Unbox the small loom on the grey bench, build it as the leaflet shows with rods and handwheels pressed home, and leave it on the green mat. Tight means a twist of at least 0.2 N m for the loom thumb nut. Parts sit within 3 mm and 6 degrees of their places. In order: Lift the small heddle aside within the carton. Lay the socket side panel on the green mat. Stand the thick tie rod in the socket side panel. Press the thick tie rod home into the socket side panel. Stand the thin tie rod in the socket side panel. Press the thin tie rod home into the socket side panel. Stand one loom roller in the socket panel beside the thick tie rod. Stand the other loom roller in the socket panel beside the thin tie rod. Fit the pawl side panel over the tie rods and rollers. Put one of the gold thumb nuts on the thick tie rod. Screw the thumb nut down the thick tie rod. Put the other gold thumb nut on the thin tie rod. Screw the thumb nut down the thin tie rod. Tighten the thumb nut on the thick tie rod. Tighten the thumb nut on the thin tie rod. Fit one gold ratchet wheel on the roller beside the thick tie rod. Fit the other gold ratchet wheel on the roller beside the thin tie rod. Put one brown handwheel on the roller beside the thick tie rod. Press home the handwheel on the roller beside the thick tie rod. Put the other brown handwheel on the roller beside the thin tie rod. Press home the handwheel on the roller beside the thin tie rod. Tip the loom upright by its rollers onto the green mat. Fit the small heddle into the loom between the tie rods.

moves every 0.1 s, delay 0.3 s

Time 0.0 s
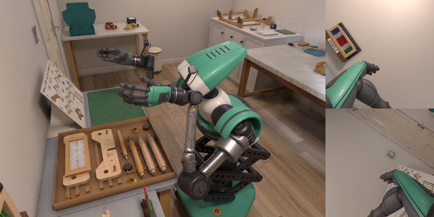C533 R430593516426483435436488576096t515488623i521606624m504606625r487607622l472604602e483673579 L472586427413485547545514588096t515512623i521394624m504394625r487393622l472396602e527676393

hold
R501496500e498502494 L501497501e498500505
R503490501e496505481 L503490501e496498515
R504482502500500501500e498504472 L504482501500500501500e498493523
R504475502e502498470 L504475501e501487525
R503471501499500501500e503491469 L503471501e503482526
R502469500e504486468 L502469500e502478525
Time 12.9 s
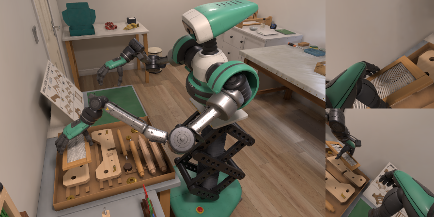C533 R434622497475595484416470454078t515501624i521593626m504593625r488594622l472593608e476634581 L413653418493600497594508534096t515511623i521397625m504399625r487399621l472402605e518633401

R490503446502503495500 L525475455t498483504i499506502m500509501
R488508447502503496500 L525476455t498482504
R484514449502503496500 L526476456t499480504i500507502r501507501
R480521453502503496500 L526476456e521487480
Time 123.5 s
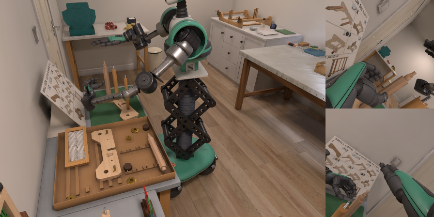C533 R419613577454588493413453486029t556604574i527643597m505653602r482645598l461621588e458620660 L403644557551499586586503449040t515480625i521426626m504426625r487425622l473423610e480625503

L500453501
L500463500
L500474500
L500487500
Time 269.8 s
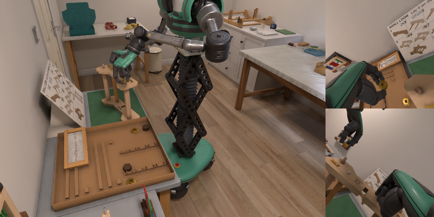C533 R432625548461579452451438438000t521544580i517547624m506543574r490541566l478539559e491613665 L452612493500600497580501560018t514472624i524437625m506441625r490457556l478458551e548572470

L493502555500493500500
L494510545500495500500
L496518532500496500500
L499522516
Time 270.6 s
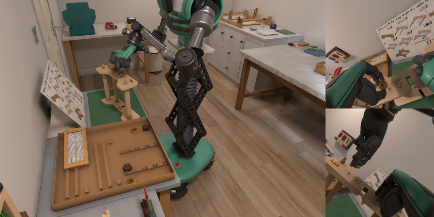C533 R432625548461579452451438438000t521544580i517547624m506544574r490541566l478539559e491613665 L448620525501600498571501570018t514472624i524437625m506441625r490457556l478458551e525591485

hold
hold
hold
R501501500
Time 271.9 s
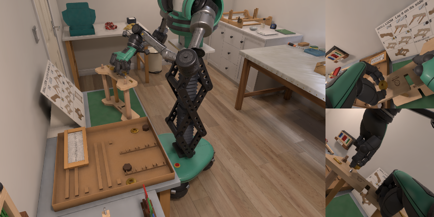C533 R432627548460578452452437439000t521544580i517552626m506544574r490541566l478539559e493614665 L448621525501600498571501570018t514472624i524437625m506441625r490457556l478458551e526591485

Ri501493498
R499511500i501491498
R499512500i502490497 Lt501491498i499505499m500503499
Ri502489497 Lt500491498
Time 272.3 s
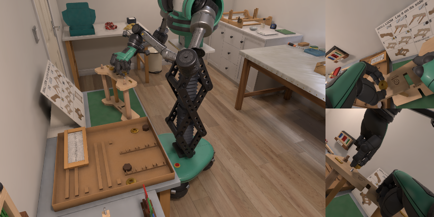C533 R432628548460577451452437439000t521544580i516556627m506543574r490541566l478539559e493614665 L448621525501600498571501570018t515472624i524437625m506442625r490457556l478458551e526591485

Ri502487496
Ri502486496 Li499506498
Ri502485495
Ri503484495
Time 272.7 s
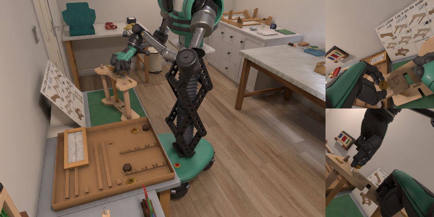C533 R432628548460577451452436439000t521544580i516557627m506543574r490541566l478539559e494614665 L448621525501600498571501570019t515473624i524437625m507441626r490457556l478458551e526591485

R499513500i503484494
R499514500i503483493
hold
Ri502484494
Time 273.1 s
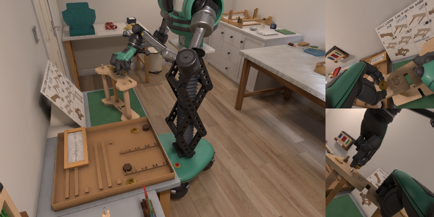C533 R432628548460577451452436440000t521544580i517552626m506544574r490541566l478539559e493614665 L448621525501600498571501570019t515473624i524437625m507442626r490457556l478458551e526591485

Ri501483493
hold
R500514499i500482492
Ri504482492
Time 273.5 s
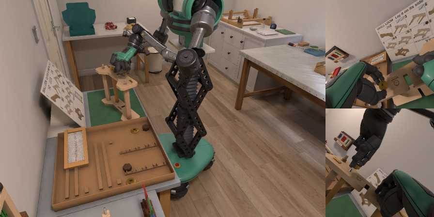C533 R432627548460577450452436440000t521544580i521551626m506544574r490541566l478539559e494614665 L448620525501600498571501570019t515473624i524437625m507442626r490457556l478458551e526591485

Ri504482492 L499501499
Ri504482492 L500502498499500501500
L500503497499500502500
L499505497499500502500
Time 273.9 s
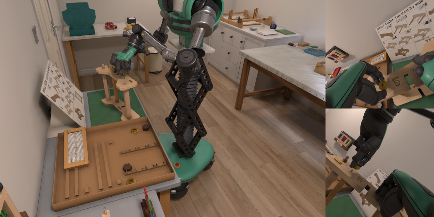C533 R432627548460577451452436440000t521544580i517549625m506543574r490541566l478539559e493614665 L448621525501600498571501570019t515473624i524437625m507442626r490457556l478458551e526591485

R499514500i504483492 L499506497
L499506498
L498506499
L498507500
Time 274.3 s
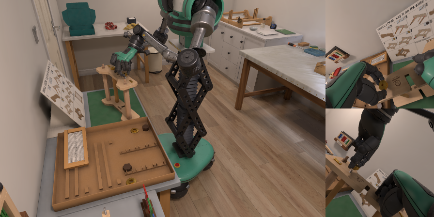C533 R432627548460577451452436440000t521544580i517548625m506544574r490541566l478539559e493614665 L448622524499600496571504570019t515473624i524437625m507442626r490457556l478458551e527592485

L499500499t500489497m499504498
R500514500i503485493
Lt501489497
hold
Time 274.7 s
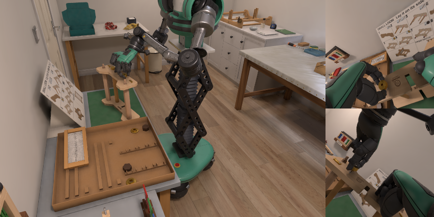C533 R432627548460577451452436440000t521544580i517547624m506543574r490541566l478539559e493614665 L448623524498600496571504570018t514473624i524437625m506442625r490457556l478458551e528592485

hold
Ri503486494
L499499501t502491498m500503499
L501498502
L501497502
Lt501491498
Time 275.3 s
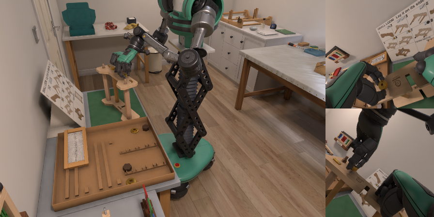C533 R432627548460577451452436440000t521544580i517547624m506543574r490541566l478539559e493614665 L448623524499600496571504570018t514473624i524437625m506442625r490457556l478458551e528592485

Ri503487494
hold
Ri502488495
hold
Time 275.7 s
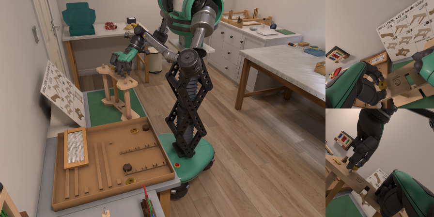C533 R432627548460577451452436439000t521544580i517546624m506544574r490541566l478539559e493614665 L449622525499600496571504570018t514473624i524437625m506442625r490457556l478458551e527592485

Ri502488495
Ri501488495 L498501498
L498502498
Ri501489495
hold
Ri502490496
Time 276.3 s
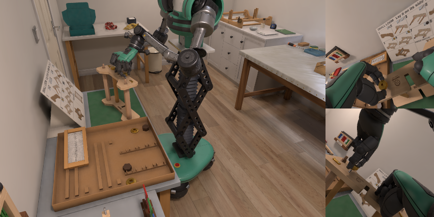C533 R432627548460577451452436440000t521544580i518547624m506544574r490541566l478539559e493614665 L449622524499600496571504570018t514473624i524437625m506442625r490457556l478458551e528592485

Ri502488495
Ri502489495 L499500500500500501500
Ri500490496 L499500500498500502500
L500500500496500502500
L500500501496500502500
Ri502491496 L500500501496500502500
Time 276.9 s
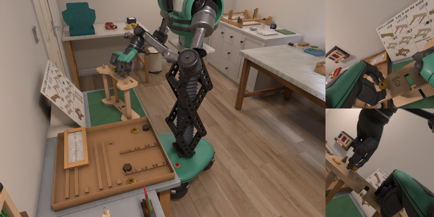C533 R432627548460577451452436439000t521544580i518546624m506543574r490541566l478539559e493614665 L449622525498600496571505570018t514473624i524437625m506442625r490457556l478458551e528592485

L499502500
L499503499
L499504499
Ri501488495 L499504499
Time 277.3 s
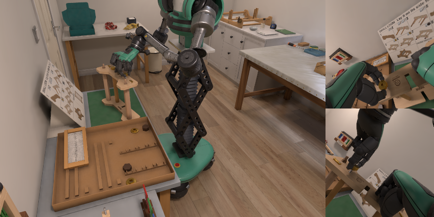C533 R432627548460577451452437439000t521544580i517548625m506544574r490541566l478539559e493614665 L449622525495599490571511570018t514473624i524437625m506442625r490457556l478458551e527592485

L499504499
Ri501487495 L498505499
L498505499
L499505499
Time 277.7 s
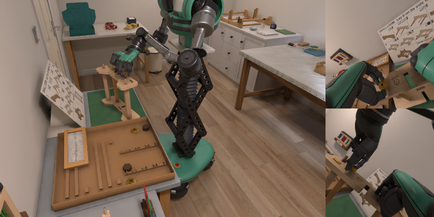C533 R432627548460577451452436440000t521544580i518549625m506544574r490541566l478539559e493614665 L449623525495599490571511569018t514473624i524437625m506442625r490457556l478458551e528593485

Ri502490496 L498500499t501489497i499506498
L499500499i499507498
Ri501491496
Lm500504498
